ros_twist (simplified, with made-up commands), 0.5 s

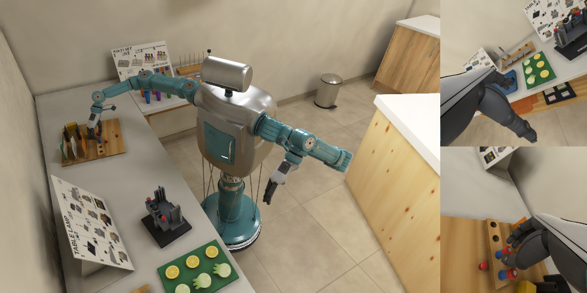R 455 -638 82, 0 0 -100, 95 32 0, 23, tips 15 27 124, 24 65 126, 7 65 126. L 309 420 302, 0 0 -100, -100 0 0, 96, tips 15 12 123, 21 -106 124, 4 -106 125. Base. Camera 992 698 1129, -59 -47 -66, -65 76 3

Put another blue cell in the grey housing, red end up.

right_twist: {linear: {x: -0.001, y: 0.000, z: -0.018}, angular: {x: 0.00, y: 0.00, z: 0.00}}
right_gripper: {position: 0.000}
right_thumb: {thumb_x: 0.000, thumb_y: 0.009, thumb_z: 0.000}
right_index: {index_x: 0.001, index_y: -0.019, index_z: 0.000}
right_middle: {middle_x: 0.000, middle_y: -0.017, middle_z: 0.000}
left_twist: {linear: {x: 0.000, y: 0.000, z: 0.000}, angular: {x: 0.00, y: 0.00, z: 0.00}}
left_gripper: {position: 0.096}
left_thumb: {thumb_x: 0.000, thumb_y: 0.000, thumb_z: 0.000}
left_index: {index_x: 0.000, index_y: 0.000, index_z: 0.000}
left_middle: {middle_x: 0.000, middle_y: 0.000, middle_z: 0.000}
cmd_vel: {linear: {x: 0.000, y: 0.000}, angular: {z: 0.000}}
